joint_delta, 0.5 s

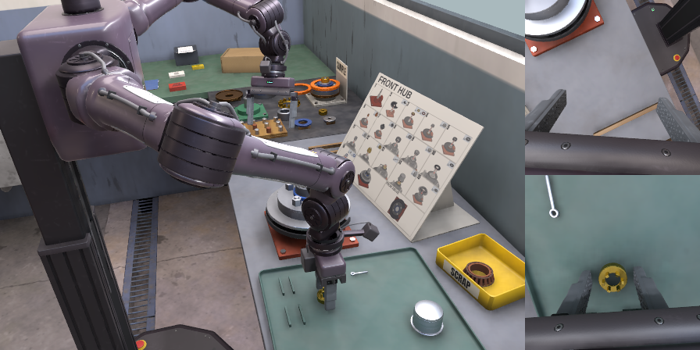R joints 91 62 -122 98 -59 -4 -54, 423 -349 18, 0 0 -100, -4 -100 0, 50. L joints 111 44 -118 105 -64 29 30, 434 143 189, -18 -30 -94, -84 54 0, 110. Torso joints 818. Base. Camera 199 -1010 705, 15 85 -50, 98 -21 -7

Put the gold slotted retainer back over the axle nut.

R500500500500500500500479 B500500500
